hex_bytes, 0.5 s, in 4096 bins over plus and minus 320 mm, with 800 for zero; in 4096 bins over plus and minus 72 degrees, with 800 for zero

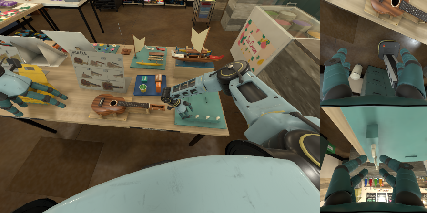R 192 619 332, 69 72 -12, 18 0 98, 26, tips 19 -21 131, 19 21 131, -19 21 131, -19 -21 131. L -414 315 203, 0 100 0, 97 0 26, 112, tips 19 66 131, 19 -66 131, -19 -66 131, -19 66 131. Base. Head -15 58. Camera 1497, 0 85 53, 100 0 0

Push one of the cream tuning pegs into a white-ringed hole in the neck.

81C80081F800800800E8B80082C8008007CA8038007C9802800836800800800800800800800000800800800800800800800800800800800800800800800800800
